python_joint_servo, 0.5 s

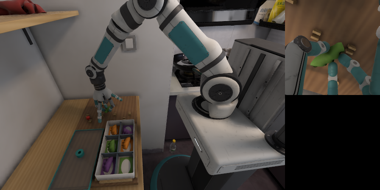R joints 28 38 100 1 45 5, 533 -246 76, -5 3 -100, 84 -54 -6, 27, tips 0 -21 145, 99 -32 140, 11 15 146, -14 20 146, -102 -33 138. Torso joints 735. Base. Camera 366 363 598, -7 -81 -59, -99 11 -3
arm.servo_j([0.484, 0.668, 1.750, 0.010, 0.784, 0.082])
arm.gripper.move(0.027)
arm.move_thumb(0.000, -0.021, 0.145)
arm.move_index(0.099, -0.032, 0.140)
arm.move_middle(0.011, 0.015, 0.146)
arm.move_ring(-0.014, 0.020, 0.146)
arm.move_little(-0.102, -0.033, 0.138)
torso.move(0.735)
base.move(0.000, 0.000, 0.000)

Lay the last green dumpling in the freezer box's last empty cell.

arm.servo_j([0.304, 0.456, 2.031, 0.024, 0.691, 0.074])
arm.gripper.move(0.011)
arm.move_thumb(0.000, -0.018, 0.144)
arm.move_index(0.093, -0.030, 0.143)
arm.move_middle(0.009, 0.011, 0.144)
arm.move_ring(-0.011, 0.017, 0.144)
arm.move_little(-0.098, -0.031, 0.141)
